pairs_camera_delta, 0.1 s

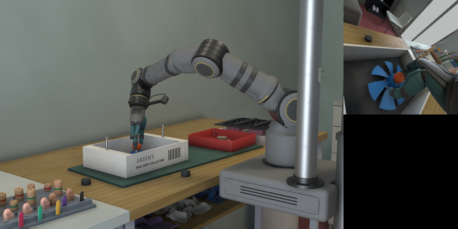R -103 88 1468, 1 99 15, -22 15 -96, 30, tips 13 12 104, 11 71 105, 6 37 62. Base. Camera 385, -1 -99 -15

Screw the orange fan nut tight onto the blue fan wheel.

position x=-6 y=+0 z=+2 rotation rx=+0.1 ry=-0.6 rz=+0.4 grip=-3 thumb thumb_x=+0 thumb_y=+1 thumb_z=+0 index index_x=+1 index_y=-7 index_z=+0 middle middle_x=+0 middle_y=+0 middle_z=+0 | base forward=+0 left=+0 turn_left=+0.0
